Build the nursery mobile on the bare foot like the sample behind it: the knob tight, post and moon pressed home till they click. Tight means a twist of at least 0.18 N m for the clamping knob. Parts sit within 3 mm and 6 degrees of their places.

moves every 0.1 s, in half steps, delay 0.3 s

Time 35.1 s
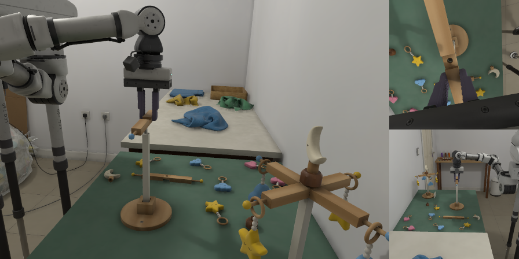C518 R471547415500600500400500505021e388506385

R498510500
R500514500
R500512500
R498506502
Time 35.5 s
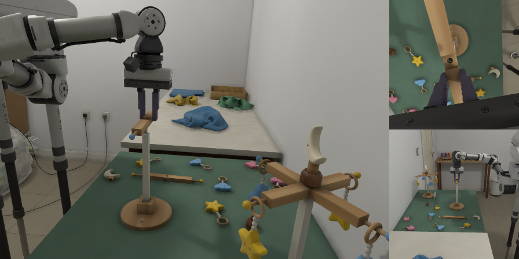C518 R471547415500600500400500505021e388506385

R498502498
R501502496
R502502498
R503502505
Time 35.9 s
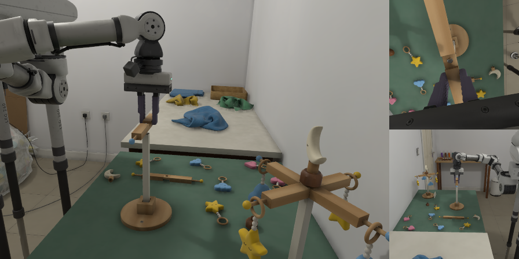C518 R471549415500600500400500505021e388507384

R500502502
R496502499
R498502498
R504502499
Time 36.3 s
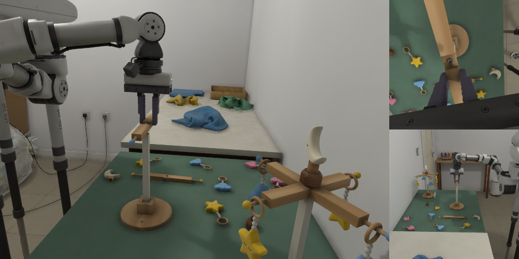C518 R471550416500600500400500505021e388507384

R504504501
R500506500
R498510500
R500512500
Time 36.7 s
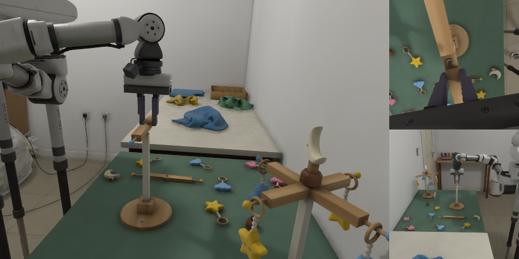C518 R472550415500600500400500505021e388507384

R500510500
hold
hold
hold
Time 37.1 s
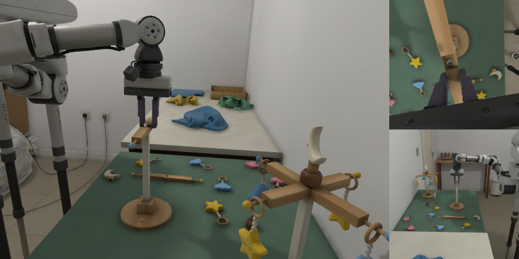C518 R471552415500600500400500505021e388508384

R500500500500500498515
hold
hold
hold
hold
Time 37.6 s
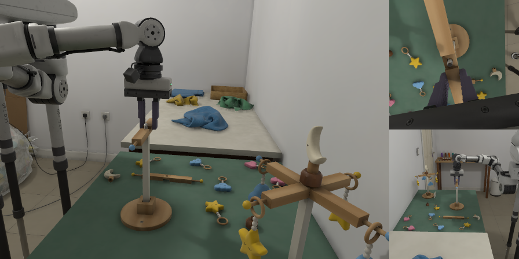C518 R471553415501600500400501505021e387509384

hold
R500482500
R500454500e507486507
R500436502
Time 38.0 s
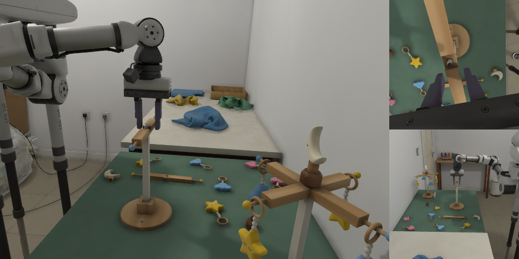C518 R471553415501600500400501505036e387509384

R500438502
R500456500
R500480500
hold
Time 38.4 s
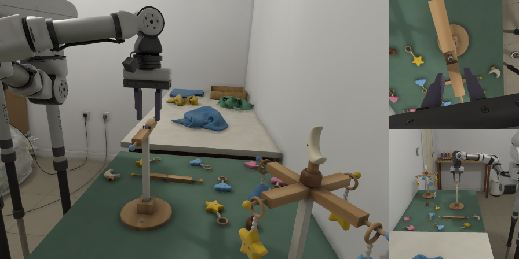C518 R471543415501600500400501505036e388505386

hold
R501480527502498500512
R504462556502494498500
R505460580503482494500
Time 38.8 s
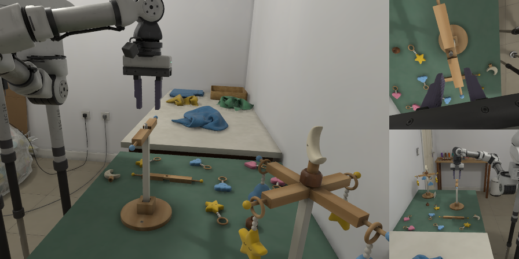C518 R471539415501600500400501505036e388503386

R506474585506472491500
R505488582508466489500
R506496576509464487500
R504504576507462487500e526524493
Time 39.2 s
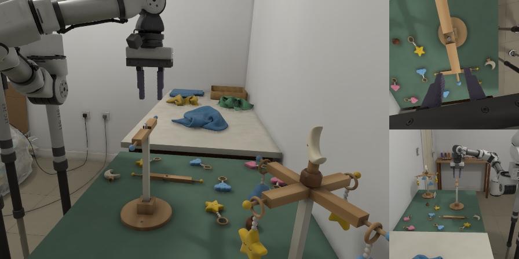C518 R472533427503600502400503497047e392500388

R504508576505462487500e530526493
R504514576503464484500
R504518574503464484500
R504524572501464484500
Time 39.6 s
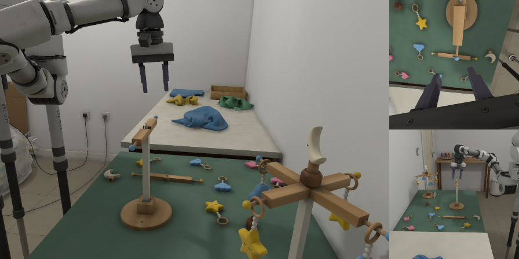C518 R472533443511599508405512472048e398504388

R503530570499464485500
R502538564497464485500
R501544557497464485500
R501550547495464485500
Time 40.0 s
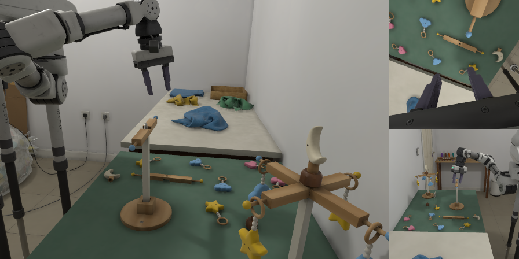C518 R473537458519597513417523449048e404507388

R500556541491464484500
R499562528489464486500e519536496
R497566518486466487500
R497572504486466487500
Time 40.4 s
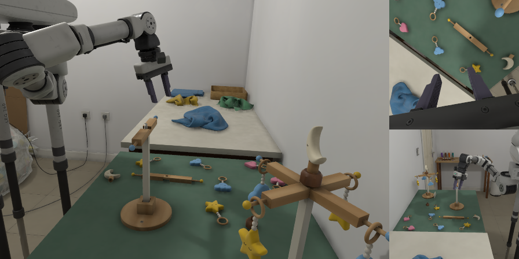C518 R473546469525596515436528429048e409513388

R495576493482466488500
R493580482480468490500
R493582472477470494500
R492582466476470495500
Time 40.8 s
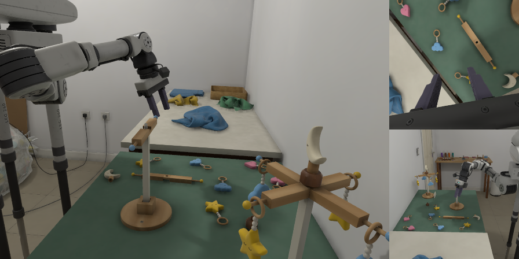C518 R473560472531594513458526413048e410520386

R491580462474472497500
R489584459476476499500
R489586459478480500500
R489578471485488501500
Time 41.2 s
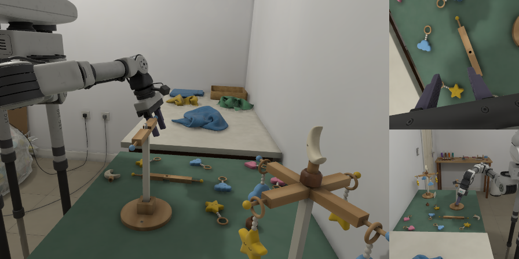C518 R471577466534594505480513403048e407525384

R490560486
R494534497
hold
hold
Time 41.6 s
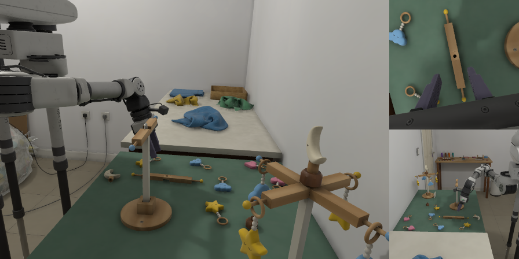C518 R469593460534594497491500400048e405529383

R500500500
R500504498
R506526499
R515548499500502500500
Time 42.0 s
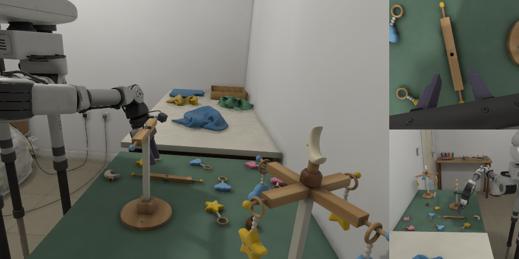C518 R469596459534594497491500400048e405530383

R516558501
R515554499
R510544500
R508536500
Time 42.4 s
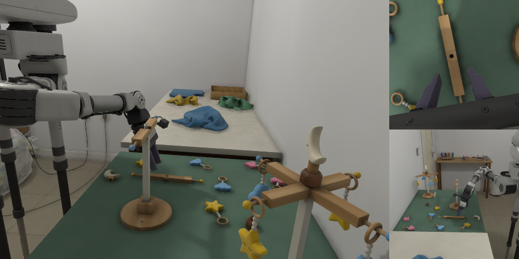C518 R471604459534594497490500400048e407534383

R504520499
hold
R500500498
R500500500500500498460
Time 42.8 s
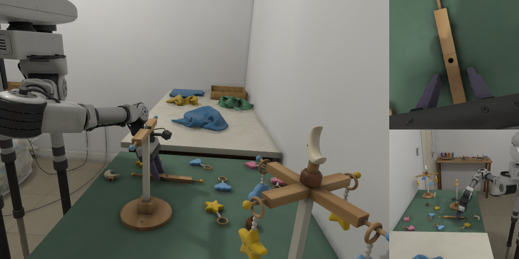C518 R473611459534594497490500400048e409539384

R500500500500502500460
R500500500500500500460
R500500500500500500500
hold
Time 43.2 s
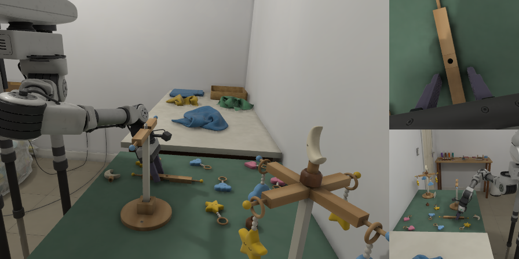C518 R473611459534594497490500401048e409539384

R500500500500500500467
hold
hold
hold
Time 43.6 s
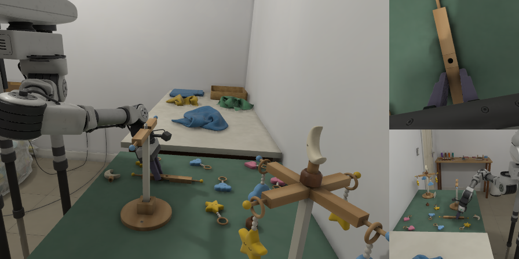C518 R473611459534594497490500401021e409539384

hold
R496464509
R492426519
R488398522
R484390517
R480384510504500503500
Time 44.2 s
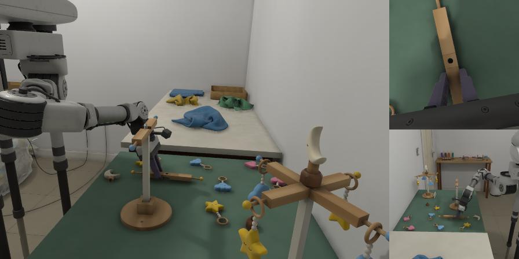C518 R472604461534594497490500401021e410535384

R478382506506500503500
R477382504509498506500
R477384502511496508500
R478384496512496510500e470478496
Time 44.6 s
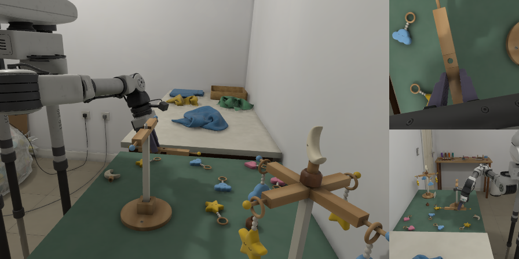C518 R468581463533594498490501401021e406524384

R478384490512496510500
R477384483512496510500
R478386477511496508500
R479388470509496508500
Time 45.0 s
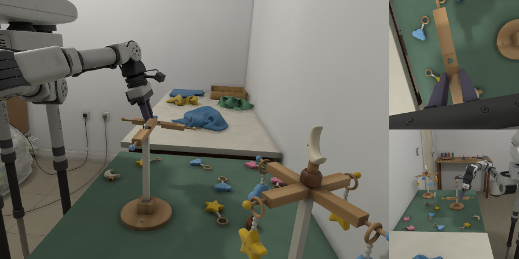C518 R463558463527596506492508401021e400518383

R481392462509498508500
R484398448507498505500
R486406434505498505500e453468503
R492426415502498502500e440470503
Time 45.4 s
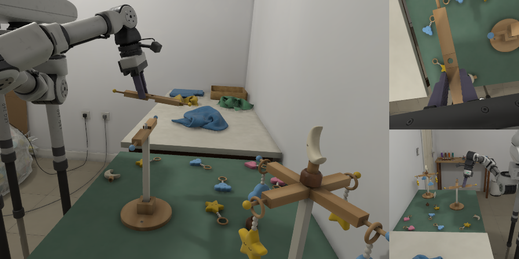C518 R459535457522597513494514401021e394513383

R497450400498498500500e428474503
R507488389495498495500e433498497
R514520387491500492500e429502499
R518548394488502490500e440522495
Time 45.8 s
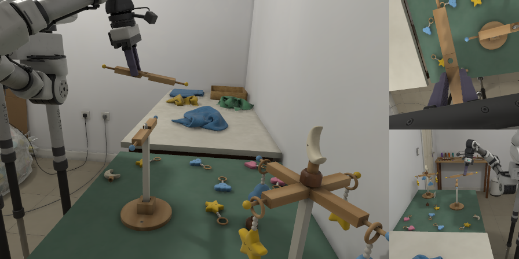C518 R457519440520597515496516401021e383508384

R521566402484504487500e451540491
R522584417482502486500
R521590431482502486500
R515580454486502489500
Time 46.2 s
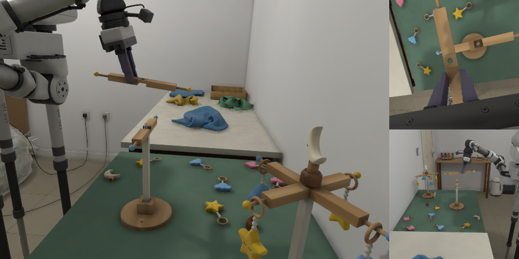C518 R461527419526596508496509401021e371512383

R509562475491502492500
R504536491
hold
hold
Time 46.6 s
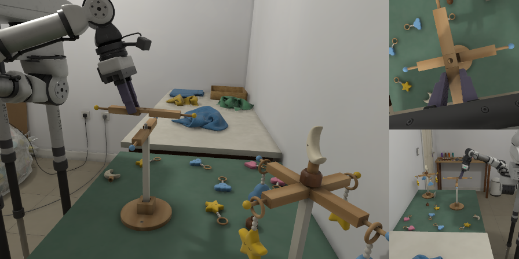C518 R464543408534594499495500400021e366522381

hold
hold
R502506498
R502512498
R502514500
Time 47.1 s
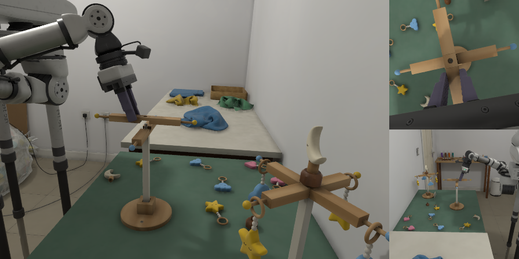C518 R464545408534594498495500400021e365523380

R500512500
R500508500
R498504498
R500502498
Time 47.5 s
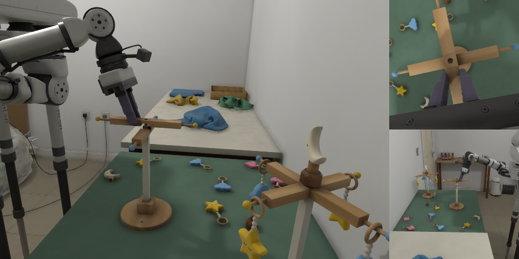C518 R465547408534594498495500400021e365524380

R502502498
R502502500
R502504502
R500504502
hold
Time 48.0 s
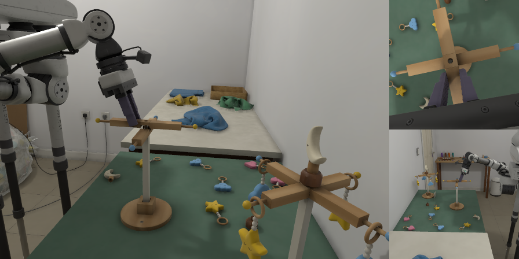C518 R465547408534594499495500400021e365525380

R500506500
R500508498
R498508498
R499506496
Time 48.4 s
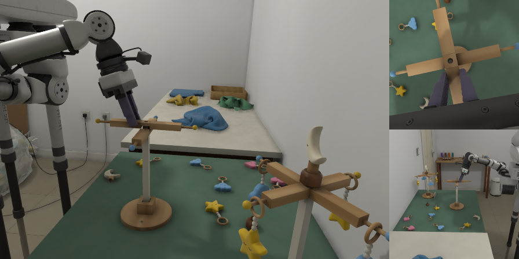C518 R465548408534594498495500400021e365525380

R501504496
R505504497
R504504501
R504504503
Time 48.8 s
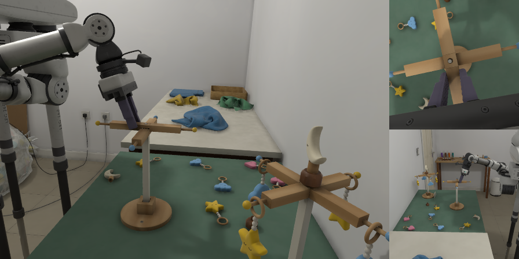C518 R464549408534594499495500400021e364526380

R499504504
R498506502
R498506500
R498506498
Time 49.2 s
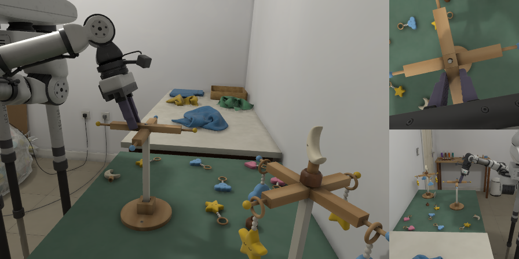C518 R465550408534594498495500400021e365526380

R502502498
R504502501
R502502500
R498502502
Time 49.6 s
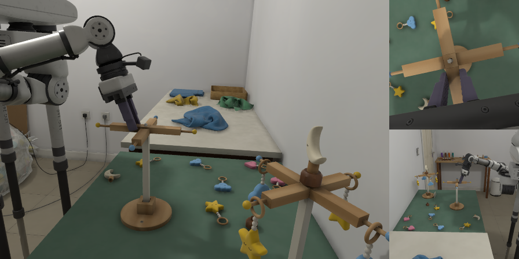C518 R464551408534594498495500400021e364526380

R500504498
R503504496
R502502500
R502500502
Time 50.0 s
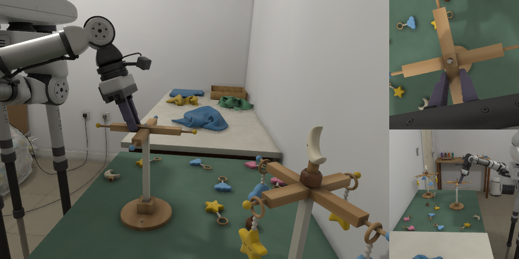C518 R464551408534594498495500400021e364527380

R502502502
R500504500
hold
R500502498
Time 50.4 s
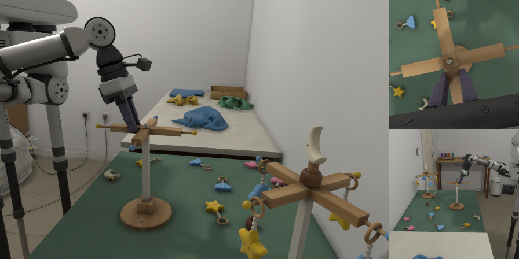C518 R465551408534594498495500400021e365526380

hold
hold
R500502500500500500515
hold
hold
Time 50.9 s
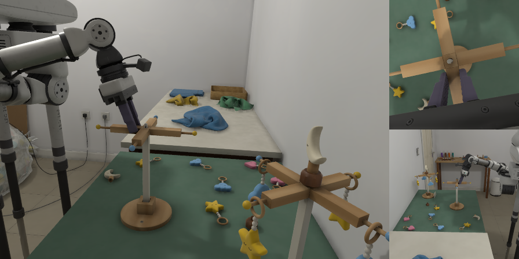C518 R465552408534594499495500400021e364527380

hold
hold
hold
R494484499
R485456501
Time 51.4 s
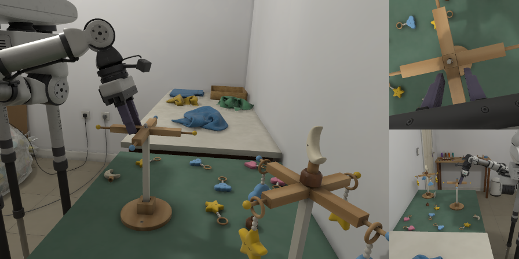C518 R465552408534594499495500400036e364527380

R479440502
R479442502
R486460499
R492480500
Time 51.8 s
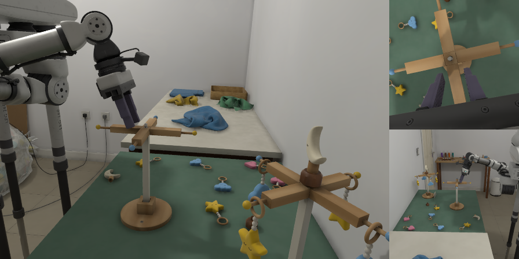C518 R462545408534594498495500400036e363524381

hold
hold
hold
R502498500
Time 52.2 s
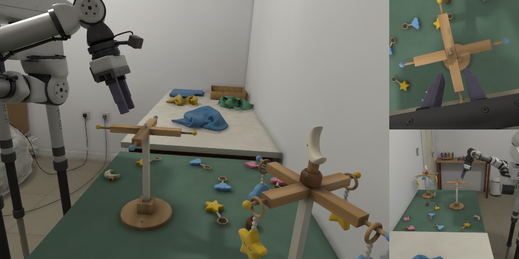C518 R460540408534594498495500400036e362521381

R502486500e502488498
R500468500e500470498
R500452500e500454500
R500444500e502450500
R500446500e502450500
R500450500e500452500
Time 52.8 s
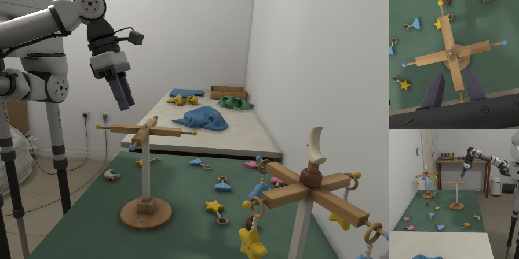C518 R460535408534594498495500400036e362516381

R500456500e498454500
R500456500e498454500
R500454498e498454500
R500460498e498458500
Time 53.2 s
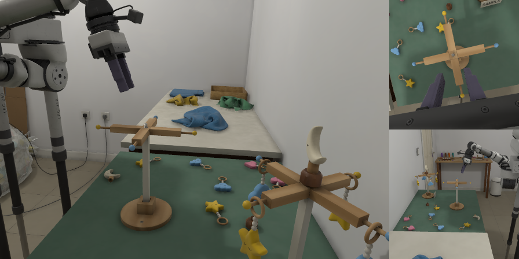C518 R460524408534594498495500400036e363506381

R500472500e498468500
hold
hold
hold
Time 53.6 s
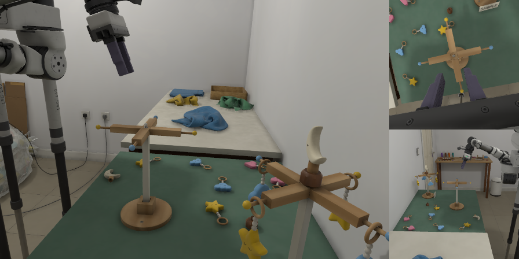C518 R460516408534594498495500400036e362497381

hold
hold
B501498500
B505492500
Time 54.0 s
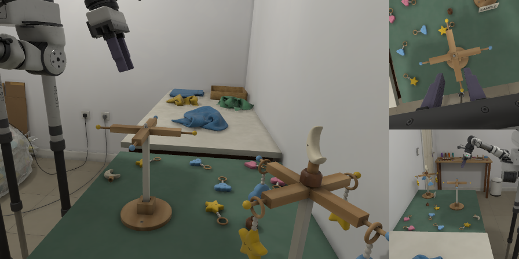C518 R460515408534594498495500400036e362497381

B510483500
B515475500
B519468500
B522464499
B524460499
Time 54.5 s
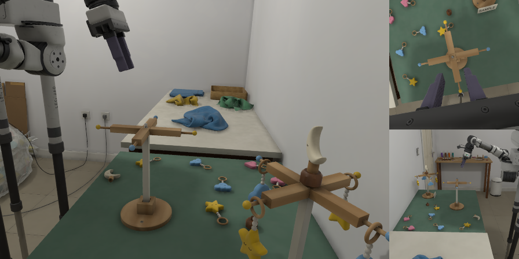C518 R462515404534594498495500400036e364497375

B525459499
B525459500
B524461500
B522464500
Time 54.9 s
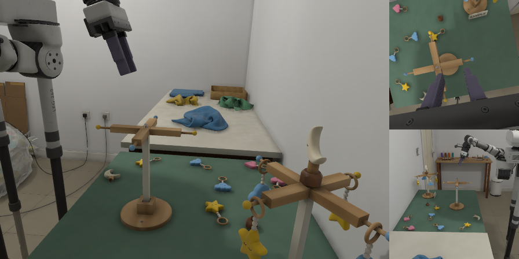C518 R467515387534594498495500400036e370497357

B519469500
B515475500
B510483500
B505491500
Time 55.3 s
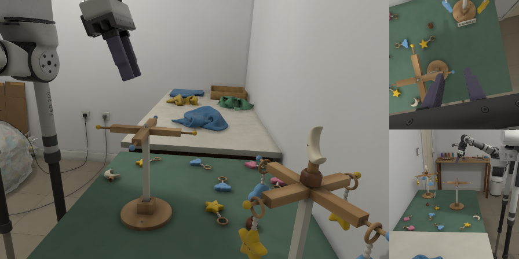C518 R473515369534594498495500400036e375497341

hold
hold
hold
hold
